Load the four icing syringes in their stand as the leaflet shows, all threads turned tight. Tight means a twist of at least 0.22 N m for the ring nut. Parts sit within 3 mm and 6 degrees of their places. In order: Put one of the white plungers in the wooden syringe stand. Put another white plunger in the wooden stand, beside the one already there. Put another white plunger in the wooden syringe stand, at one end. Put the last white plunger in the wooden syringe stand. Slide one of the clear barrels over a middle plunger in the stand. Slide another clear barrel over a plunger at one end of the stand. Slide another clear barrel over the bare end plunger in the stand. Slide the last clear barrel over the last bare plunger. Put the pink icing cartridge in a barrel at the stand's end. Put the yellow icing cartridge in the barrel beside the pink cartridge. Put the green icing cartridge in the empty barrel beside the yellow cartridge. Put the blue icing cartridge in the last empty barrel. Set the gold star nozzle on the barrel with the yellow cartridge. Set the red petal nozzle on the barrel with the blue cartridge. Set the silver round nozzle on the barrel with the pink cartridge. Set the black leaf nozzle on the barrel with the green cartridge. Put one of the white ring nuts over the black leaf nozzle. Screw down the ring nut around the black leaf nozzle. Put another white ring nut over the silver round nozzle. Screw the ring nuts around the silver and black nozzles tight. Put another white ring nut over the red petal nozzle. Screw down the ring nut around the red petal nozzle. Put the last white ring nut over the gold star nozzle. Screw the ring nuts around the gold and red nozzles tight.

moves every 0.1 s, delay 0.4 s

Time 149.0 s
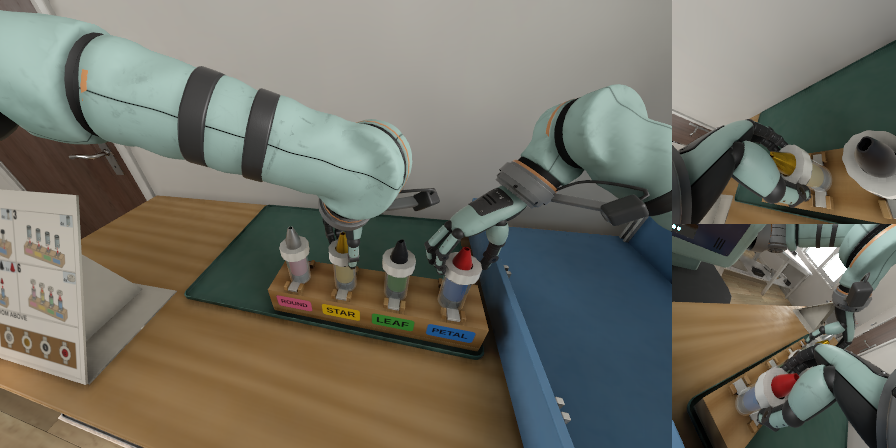C535 R541566315500600500400500497048t513509605i518569605m503569605e604550265 L498565327500600500536500407049t513492605i518430605m503431605e436497291 E514521

Rt503532492m500490498 Lt503466490i500521495m500511497
Rt502528493m500489498 Lt502471493i499518497m500509498
Rt502523495i499483497m500492498 Lt502474494m500510498
R499498499500507500500t502516497i500488498m500495499 L499499499500506500500t501482497i499514498m500508499
R500499499500527500500t501511498i500491499m500497499e512503488 L499499499500527500500t501488498i500510499m501506499
R500499499500545500500t501508499i500494499 L498499499500545500500t501491499i500507500m501504500
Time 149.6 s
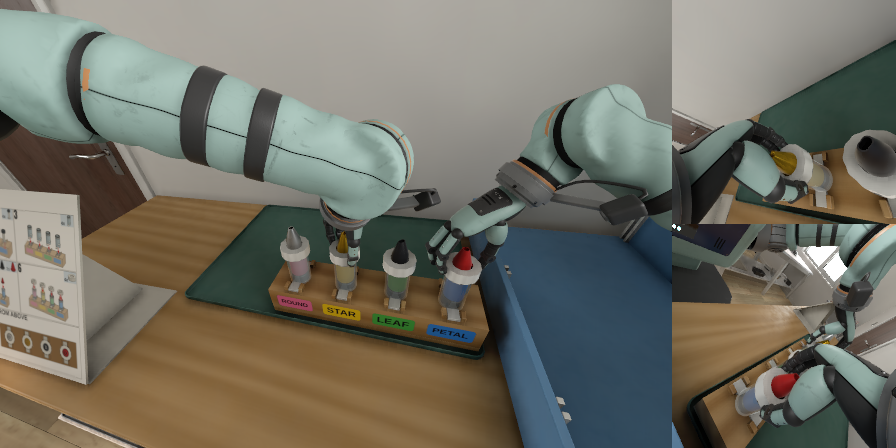C535 R541566315500600500400500498042t513512604i518567605m503566605e604550265 L498566327500600500536500407042t513487604i518432605m503433605e436497291 E514521

R500499498500553500500t501506500i499495500m500498500 L497499499500552499500t500494500i500505500m501503500
R500499498500554500500t501506500 L497500500500554499500t499495500i500504500
R500498499501553500500t501508500e505477491 L498500501500554500500t499494500i500505500
R500499499501553500500t502512499i500492499m501496499 L499499501500554500500t499490499i500507499m500504499
R499499499500554500500t502514498i500490499 L499499501499554499500t500485498i499510499m500505499
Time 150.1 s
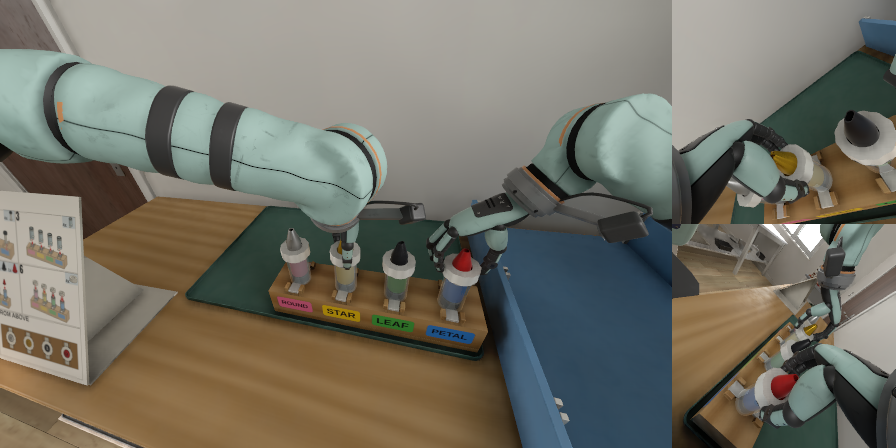C535 R541567316500600499410501544044t512511604i518568605m503566605e611548258 L498566327499600500490500401044t513489604i518432605m503433605e420508295 E514521

R499499499500554500500 L499500501499554499500t500484498
R499499498500554499500 L499500501500554499500t500485498
R499499498500554499500t502512499i499492499 L500500500499554499500t499487498i500508499
R498499499500554499500 L500500500499554499500t499489498m500504499e528521520
R499499499500547499500t502508500i500495500m500498500 L501500500499547499500t499493499i500505499m500503499
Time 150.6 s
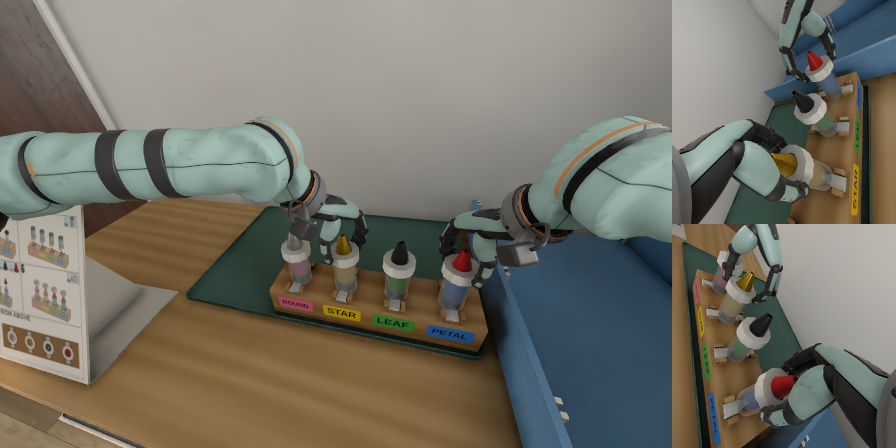C535 R541567316499600499490501600044t512511605i518567605m504566605e607531258 L498566328499600500410499457043t513489605i518433605m503434605e406525298 E514521

R499499499500526499500t500502500i500499500m500499500 L501499499500527500500t500498500i500501500m500501500
R499499499500502499500t500499500i500501500m500501500 L500499498500503501500t500501500i500499500m500499500
R500499498500479499500i500502500m500502500 L500499497500478501500t500501500i500499500m500498500
R500499498499461500500t500498500i500502500m500502500 L500499498500461501500t500502500i500498500m500498500
R500499498500451500500t500498500i500502500m500503500 L500498498500451500500t501502500i500497500m500498500
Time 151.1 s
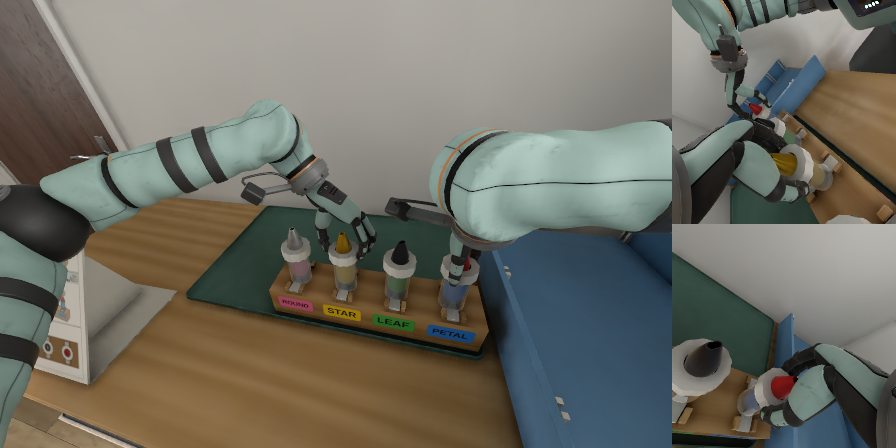C535 R541566315499600500573500568044t512510605i518568605m504567605e589511263 L498566328501600500411501545044t514490604i518432605m503434605e416534306 E514521

R501499498501447500500t500494500i500505500m500506500e539550488 L501498498500447499500t500505500i500494500m500494500e484474482
R502498499500445501500t500496500i500504500 L501498498501445499500i500496500
R502499499500445501500 L500498498501445500500t499503500m500496500
R502499500501445501500 L500498498500445500500
R501499500500445501500t501500500 L501498499500445499500
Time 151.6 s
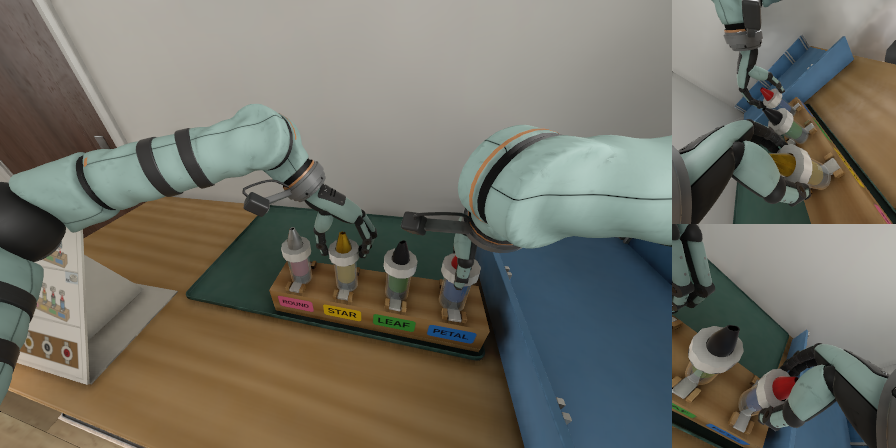C535 R540566315500600500523500597050t512508605i518570605m503570605e605528259 L498567327499600500401499488050t514492605i518429605m503431605e407526299 E514521

R500499500500445501500 L501498499501444500500
R500499500500445501500e487527517 L500498499501444501500
R500499500500445501500 L500497499501444501500
R499499499500451501500t500503500i500497500m500496500 L500497499502451501500t500496500i500504500m500504500
R498498499500471500500t500504500i500496500m500495500 L499497498502471501500t500495500i500505500m500505500
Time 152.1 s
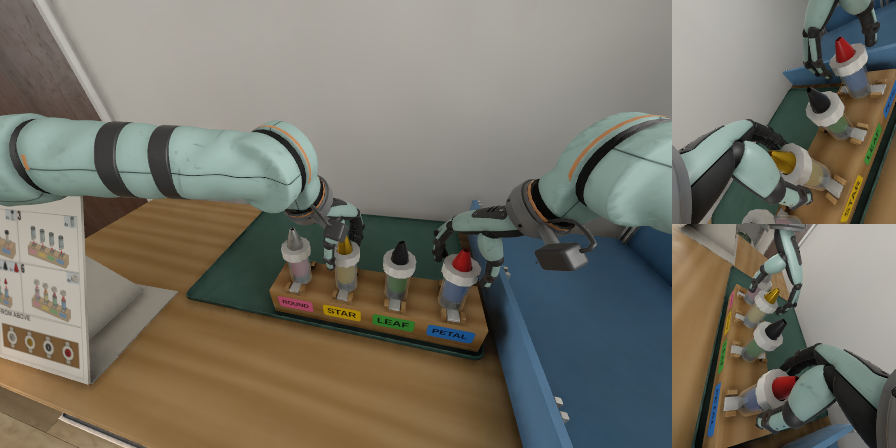C535 R541567315501600500427501569057t512504605i518574605m503574605e612547257 L498567327500600498460499408057t513496605i518426605m503426605e417509295 E514521

Rt500504500i500496500m500495500 Li500505500
Rt500504500i500495500m500495500 Lt500496500i500505500m500505500
R499498499500500500500t500504500i500496500 L499499499t500496500i500504500
Rt500504500 Lt500494500i500504500m500502500
R500499499t500509499i500494499m500498499 Lt501479497i500513498m500505499
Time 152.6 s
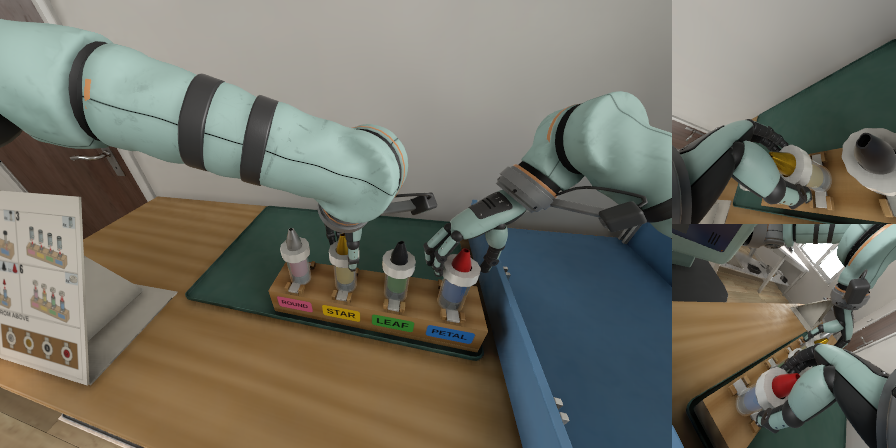C535 R540567316499600500400499498052t513507605i518571605m504571605e603551265 L498566327500600500536500407051t513493605i518429605m503429605e436497291 E514521

Rt501523496i499485498m500493499 Lt503467492i499521496m501510498
Rt503534491i499478495m500489498 Lt503469492
R499498499500501500500t503529493i499481496m500491498 Lt502472493i499520496m500511498
R500499499500516499500t502525494m500491498 L499499499500516500500t502479496i500515498m500508499
R500499499500538499500t501520497i500486498m500493499 L499499499500538500500t501485497i500512498m500506499
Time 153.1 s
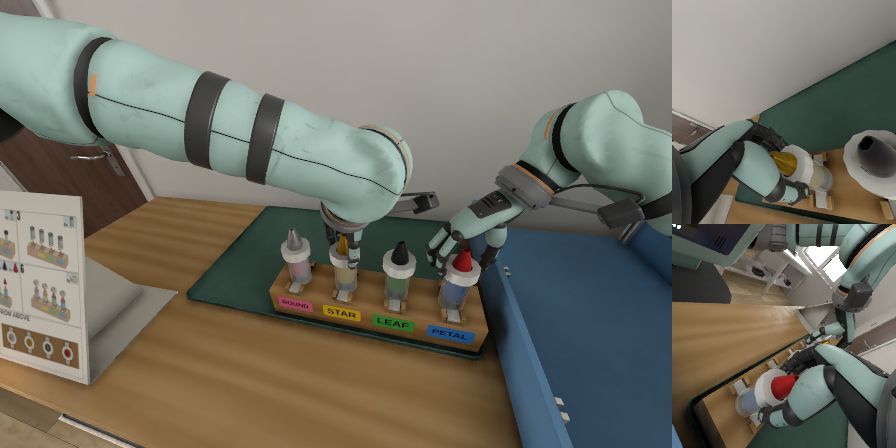C535 R541567316499600500400499498045t513510605i518568605m504567605e604551265 L498566327500600500536500407043t513489605i518432605m503433605e437498291 E514521

R499499499500550500500t501514498i500489499m500495500 L498499498500550500500t501489498i500509499m501504499
R499499499500553500500t501510499i500492499m501496500 L498500498499553499500t500492499i500507499m501503499e449534508
R500499499500554500500t501507499i499494499m501497499 L498500499499554499500t500494500i500505500m500502500
R500499499500554500500t501506500i499495500m500498500 L499499500500554499500m500502500
R500499499500554500500t502506500i499496500e491472504 L499499500500554499500t499491499i500506500
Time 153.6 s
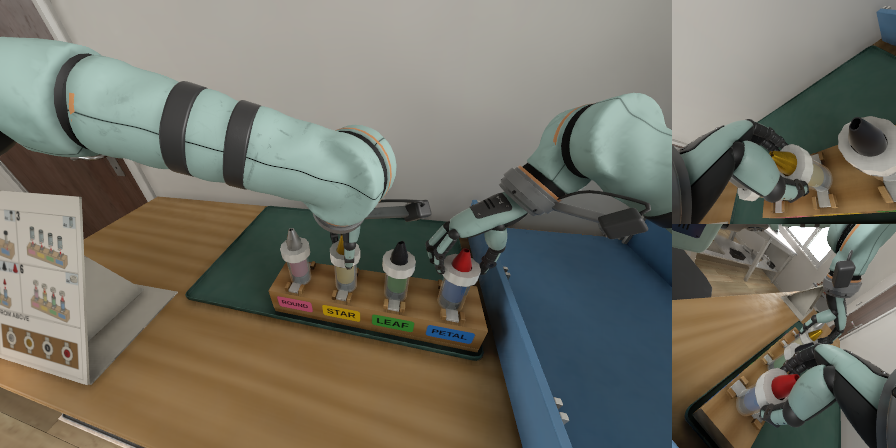C535 R541567316500600500406501535043t512511605i518567605m503566605e610549259 L498567327499600500500500400043t513489605i518433605m503434605e423505295 E514521

R500499499501554500500t502509500i500494500m500497500 L499499501500554499500t499488498i499509499m500504499
R499499499501554500500t502513498i500491499m500496499 L499500501500554499500t499486498i499510499m500505499
R499499499500554499500t502516498i500490499m500495499 L499500501499554499500
R499499499499554499500 L500500500499554500500t499487499
R499499499500553499500t502513498i499491499 L500500500500554500500t499489499i500508499m501504500
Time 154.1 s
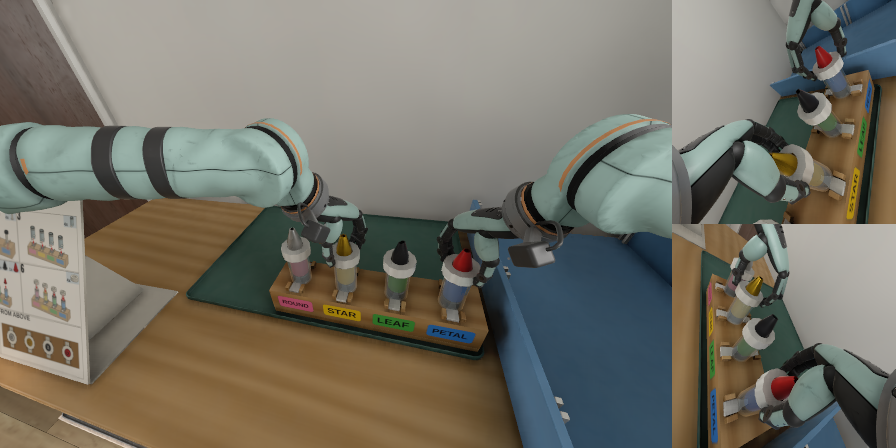C535 R541567316500600499480501598045t512510605i518567605m503567605e609533257 L498566327499600500415499447044t514489605i518432606m503433605e406522297 E514521

R499499499500537498500t501506500i499496500m500498500 L500499500500538499500t500495500i500504500m500502500
R499499499500515499500t500499500i500501500m500501500 Lt500501500i500499500m499500500
R499499498500490500500t500499500 L501499498500490501500t500501500m500499500
R500499498500469500500t500499500i500502500m500502500 L501499498500469501500t500502500i500498500m500498500e483489490
R501499498500455500500t500498500i500502500m500502500 L500499498500455500500t500502500i500498500m500498500
